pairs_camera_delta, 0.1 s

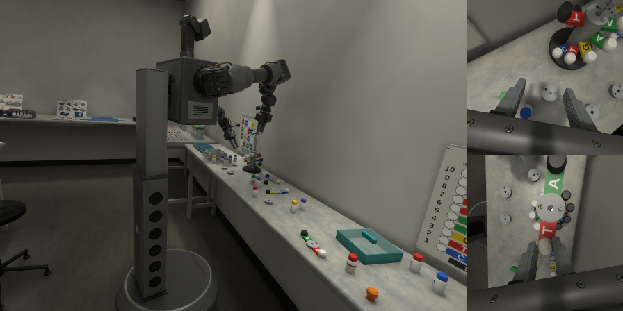R 168 -154 1485, -22 90 37, 73 -10 67, 24. L 18 -64 1675, 44 90 3, -34 20 -92, 58. Base. Camera 467, 9 -97 -24

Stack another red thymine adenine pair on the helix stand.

R: position x=+4 y=+5 z=+0 rotation rx=+0.0 ry=+0.1 rz=-0.1 grip=-10 | L: position x=+0 y=+0 z=+0
